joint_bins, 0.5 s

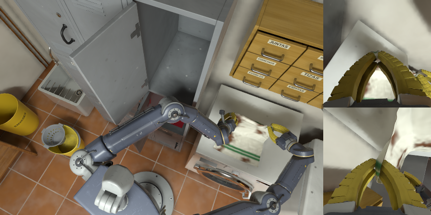R joints 73 41 -71 36 -68 77 63, 826 -400 1014, 45 72 -53, -89 40 -22, 0. L joints 103 -19 -135 72 72 -71 -172, 750 -179 1016, 85 3 -53, 41 -66 63, 0. Camera 131 -128 2229, 31 25 -92, 60 -80 -1

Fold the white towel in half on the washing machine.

125 126 129 123 127 128 103 1 117 131 137 125 123 118 127 0
